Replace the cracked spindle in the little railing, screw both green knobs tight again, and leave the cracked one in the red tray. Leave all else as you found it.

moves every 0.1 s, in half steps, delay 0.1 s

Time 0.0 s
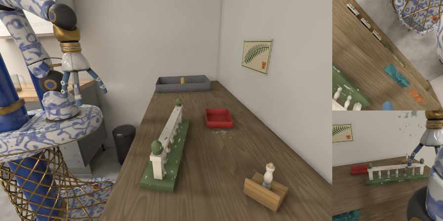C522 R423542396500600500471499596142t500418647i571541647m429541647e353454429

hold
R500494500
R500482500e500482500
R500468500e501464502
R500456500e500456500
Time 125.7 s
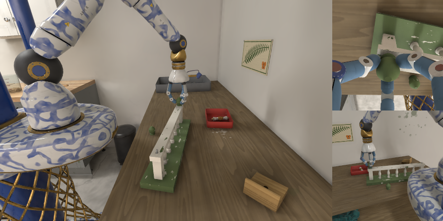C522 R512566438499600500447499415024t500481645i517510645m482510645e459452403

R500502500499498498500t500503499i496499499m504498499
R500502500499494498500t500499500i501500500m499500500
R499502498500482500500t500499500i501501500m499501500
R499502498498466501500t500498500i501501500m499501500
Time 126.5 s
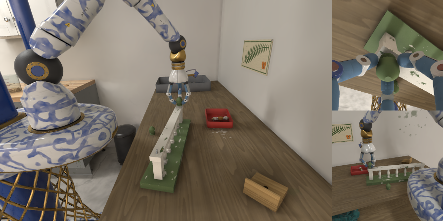C522 R512566438499600499506499400030t500477646i520512646m479512646e462453399

R499496498500382500500i501500500m499501500e521504466
R499496498500382503500t500498500i502501500
R500498500500384503500t500498501
R498500501501384502500i502501501m499501501
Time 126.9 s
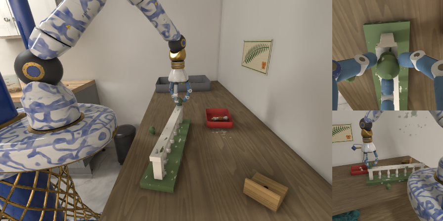C522 R511565438499600499582500442033t500475646i521512646m479512646e466454392

R500500500501384502500
R502500499500382500500
R500500500500382500500e522514468
R497500500500384503500
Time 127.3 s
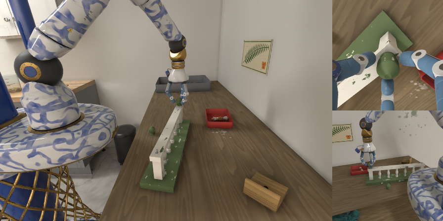C522 R511565438500600499596500527036t500474647i523513647m478513647e470456386

R499500498500384503500
R500502500500382500500
R500502500500384500500
R500500500500384503500e524524469
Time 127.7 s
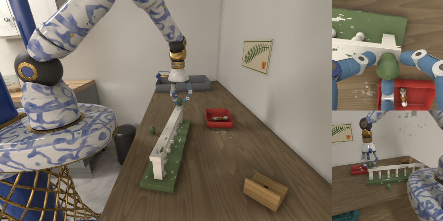C522 R511565438500600499540501592036t500474647i523513647m478513647e474459380

R500500500500382503500
R500500500501382502500
R500500500500384500500
R499500498500384500500e519528473
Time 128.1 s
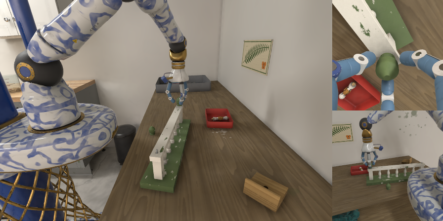C522 R511565438499600499454500589036t500474647i523513647m478513647e479465374

R499502498501382502500
R500502500501382502500
R500500500500384500500
R500500500500392500500e516528481
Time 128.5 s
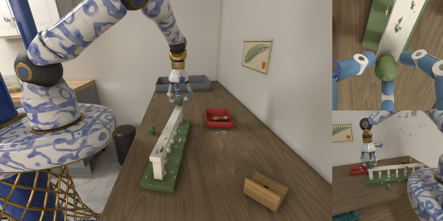C522 R511565438499600499402499520036t500474647i523513647m478513647e482471369

R499500498501432502500
R500500500500476500500
hold
hold
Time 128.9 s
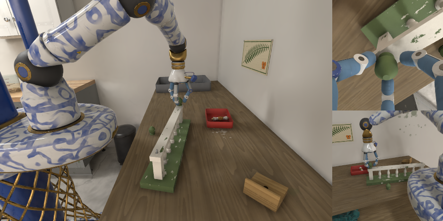C522 R511565438500600499402499478036t500474647i523513647m478513647e484474367

R502498499501502502500t500503500i497498500m503498500
R503498500501504502500t500505500i495497500m505497500
R503500500501506502500t500505500
R502500499500508500500t500501499i499499499m502499499
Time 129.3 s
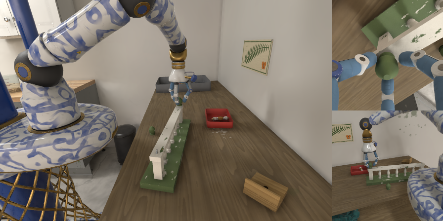C522 R512565438499600500402499480029t500477647i520512647m481511647e484474367

R499500498500514500500t500505498i494497497m506496497
R500502500500528500500t500510496i488493494m512492494
R500502500500564500500t500514494i484491492m517490491
R500500500500600500500t500511496i487493494m514491493
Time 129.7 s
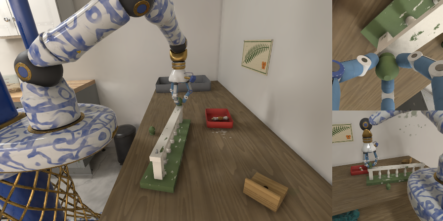C522 R512565438499600500400499499025t500480646i518510646m482511646e483472368

R500498500497614500500t500509496i489494495m511492494e486474520
R500498500497616500500t500510496i488493494m513492493
R500500500499618498500t500511495i486492493m515491492
R502498499499618498500t500512495i485492493m515490492
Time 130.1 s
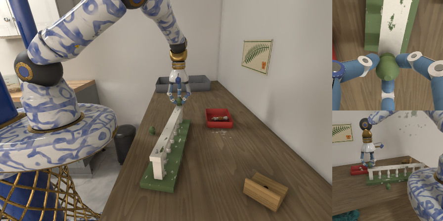C522 R512565438499600500433499574024t500480646i517510646m483511646e479465373

R502498499500618500500
R500498500500618500500i485492492e483480523
R500498500500618500500
R500498500498616501500
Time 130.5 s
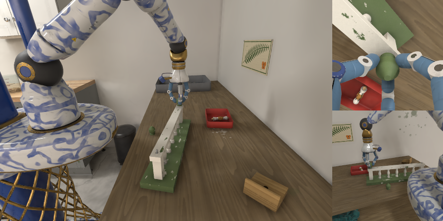C522 R512565438499600500517500599024t500480646i517510646m483510646e475460379

R500498500498616501500
R500498500499618498500
R500498500499618498500e480484525
R500498500500616500500
